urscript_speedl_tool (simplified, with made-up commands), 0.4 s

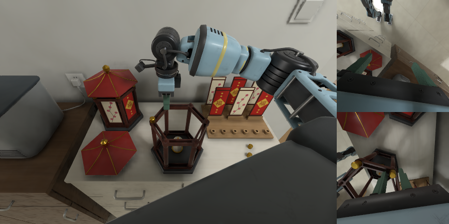R -7 365 403, 0 100 0, 0 0 100, 32. L -299 206 47, 0 100 0, -92 0 -39, 110. Base. Head -23 46. Camera 577, 0 72 70, 100 0 0

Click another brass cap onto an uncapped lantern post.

right: speedl(in_tool([-0.007, -0.001, -0.031, 0.00, 0.00, -0.02]), a=5)
right: rq_move(182)
left: speedl(in_tool([0.000, 0.000, 0.000, 0.00, 0.00, 0.00]), a=5)
left: rq_move(0)
set_base([0.000, 0.000, 0.000])
set_head([0.00, 0.00])
